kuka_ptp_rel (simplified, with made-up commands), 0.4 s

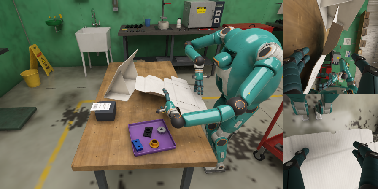R joints 59 49 -77 133 54 -66 10, 261 -33 815, 2 38 -92, 6 92 38, 115, tips 0 -67 146, 12 65 147, -12 66 146. L joints 45 38 -21 47 133 -80 81, 560 192 905, 16 -98 -9, 1 -9 100, 110, tips 0 64 145, 12 -63 147, -12 -63 147. Torso joints 483. Base. Camera 711 1049 1495, -1 -84 -54, -100 2 -2

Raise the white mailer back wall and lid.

R: PTP_REL {A1 -0.17, A2 0.02, A3 -0.11, A4 -0.29, A5 -0.11, A6 0.26, A7 -0.27}
R: GRIP(115.1)
L: PTP_REL {A1 0.05, A2 -0.60, A3 -0.17, A4 0.36, A5 -0.33, A6 0.77, A7 0.13}
L: GRIP(110.3)
